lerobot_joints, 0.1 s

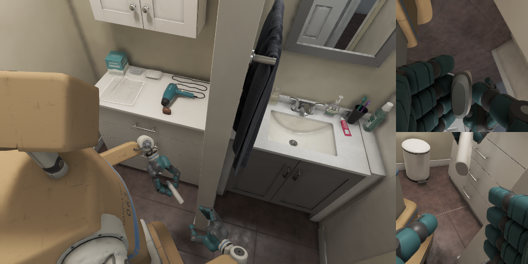R joints 10 7 56 69 -87 -40, 365 -58 785, -14 88 -45, 94 26 21, 69, tips 0 -49 180, 43 46 183, 14 46 183, -14 46 183, -43 46 183. L joints -18 10 107 -129 82 -7, 309 150 839, 16 -64 -75, 98 4 18, 20, tips 0 25 180, 43 -21 184, 14 -21 184, -14 -21 184, -43 -21 184. Torso joints 666. Camera 139 -339 1916, 34 53 -78, 87 -49 5
{"right_j1.pos": 9.9, "right_j2.pos": 6.8, "right_j3.pos": 56.3, "right_j4.pos": 69.0, "right_j5.pos": -87.5, "right_j6.pos": -40.0, "right_grip.pos": 44, "right_thumb_x.pos": 0.0, "right_thumb_y.pos": -49.2, "right_thumb_z.pos": 179.9, "right_index_x.pos": 42.7, "right_index_y.pos": 46.1, "right_index_z.pos": 183.2, "right_middle_x.pos": 14.2, "right_middle_y.pos": 46.1, "right_middle_z.pos": 183.2, "right_ring_x.pos": -14.2, "right_ring_y.pos": 46.1, "right_ring_z.pos": 183.2, "right_little_x.pos": -42.7, "right_little_y.pos": 46.1, "right_little_z.pos": 183.2, "left_j1.pos": -17.6, "left_j2.pos": 9.9, "left_j3.pos": 107.4, "left_j4.pos": -129.1, "left_j5.pos": 82.1, "left_j6.pos": -6.6, "left_grip.pos": 13, "left_thumb_x.pos": 0.0, "left_thumb_y.pos": 25.2, "left_thumb_z.pos": 179.5, "left_index_x.pos": 42.7, "left_index_y.pos": -20.7, "left_index_z.pos": 183.6, "left_middle_x.pos": 14.2, "left_middle_y.pos": -20.8, "left_middle_z.pos": 183.6, "left_ring_x.pos": -14.2, "left_ring_y.pos": -20.8, "left_ring_z.pos": 183.6, "left_little_x.pos": -42.7, "left_little_y.pos": -20.7, "left_little_z.pos": 183.5, "t1.pos": 666.4}

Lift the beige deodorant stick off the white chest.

{"right_j1.pos": 10.1, "right_j2.pos": 6.0, "right_j3.pos": 49.6, "right_j4.pos": 72.6, "right_j5.pos": -85.8, "right_j6.pos": -43.7, "right_grip.pos": 45, "right_thumb_x.pos": 0.0, "right_thumb_y.pos": -49.8, "right_thumb_z.pos": 180.0, "right_index_x.pos": 42.7, "right_index_y.pos": 46.5, "right_index_z.pos": 183.1, "right_middle_x.pos": 14.2, "right_middle_y.pos": 46.5, "right_middle_z.pos": 183.1, "right_ring_x.pos": -14.2, "right_ring_y.pos": 46.5, "right_ring_z.pos": 183.1, "right_little_x.pos": -42.7, "right_little_y.pos": 46.5, "right_little_z.pos": 183.1, "left_j1.pos": -19.8, "left_j2.pos": 2.9, "left_j3.pos": 105.6, "left_j4.pos": -132.1, "left_j5.pos": 79.5, "left_j6.pos": -7.0, "left_grip.pos": 3, "left_thumb_x.pos": 0.0, "left_thumb_y.pos": 2.4, "left_thumb_z.pos": 170.3, "left_index_x.pos": 42.7, "left_index_y.pos": -9.0, "left_index_z.pos": 179.6, "left_middle_x.pos": 14.2, "left_middle_y.pos": -9.0, "left_middle_z.pos": 179.6, "left_ring_x.pos": -14.2, "left_ring_y.pos": -9.0, "left_ring_z.pos": 179.6, "left_little_x.pos": -42.7, "left_little_y.pos": -8.9, "left_little_z.pos": 179.6, "t1.pos": 666.4}
